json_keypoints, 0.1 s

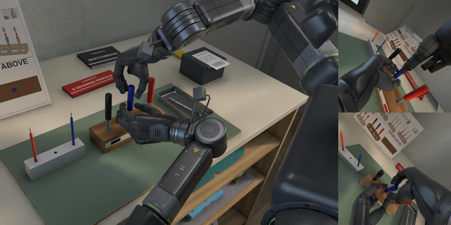R 506 -107 942, 0 0 -100, 100 -1 0, 23, tips 15 28 125, 23 66 125, 6 66 125, -10 40 66, -22 39 60. L 502 -105 892, 85 -49 -21, -50 -87 1, 22, tips 15 -28 125, 23 -65 126, 7 -66 125, -10 -40 66, -21 -39 60. Base. Camera 136 432 1376, 35 -72 -60, -85 -51 12
{"right": {"points": [505.2, -106.4, 1062.3, 484.0, -106.3, 942.2, 527.4, -106.8, 942.4], "thumb": [14.5, 27.5, 124.6], "index": [23.2, 65.9, 125.0], "middle": [6.1, 65.9, 125.3], "ring": [-10.0, 40.0, 66.1], "little": [-21.7, 38.8, 59.8]}, "left": {"points": [399.9, -46.2, 916.8, 491.0, -123.3, 892.2, 512.0, -86.8, 892.0], "thumb": [14.8, -28.3, 124.6], "index": [23.4, -65.1, 125.9], "middle": [6.7, -65.8, 125.5], "ring": [-9.6, -40.1, 65.8], "little": [-21.1, -38.8, 59.6]}, "base": [0.0, 0.0, 0.000]}

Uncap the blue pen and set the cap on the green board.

{"right": {"points": [505.3, -106.5, 1062.5, 485.0, -106.5, 942.4, 526.6, -107.0, 942.6], "thumb": [14.6, 30.6, 124.6], "index": [23.2, 63.9, 125.0], "middle": [6.1, 63.4, 125.3], "ring": [-10.1, 40.0, 66.5], "little": [-21.4, 38.8, 59.8]}, "left": {"points": [400.1, -46.4, 917.1, 491.6, -122.6, 892.4, 511.6, -87.9, 892.2], "thumb": [14.8, -30.9, 124.6], "index": [23.4, -61.6, 125.9], "middle": [6.7, -62.8, 125.5], "ring": [-9.6, -40.1, 65.7], "little": [-20.9, -38.7, 59.6]}, "base": [0.0, -0.1, 0.000]}
